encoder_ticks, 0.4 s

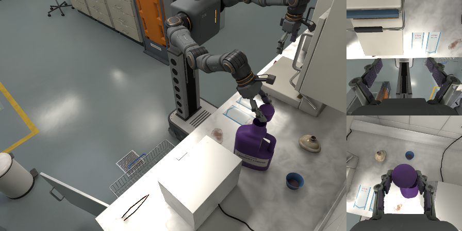R joints 83 23 41 22 -93 -25, 747 -407 1206, 58 12 -80, 19 -98 -1, 56. L joints 111 -22 1 8 -111 24, 608 -20 1218, 0 0 -100, 0 -100 0, 106. Torso joints 712. Camera 1003 -1028 1926, -53 40 -75, 70 71 -11
2996,2305,2519,2295,995,1761,56,3315,1795,2060,2143,787,2318,106,712

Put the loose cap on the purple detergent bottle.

3018,2318,2467,2287,1018,1736,47,3315,1796,2059,2143,787,2318,106,712
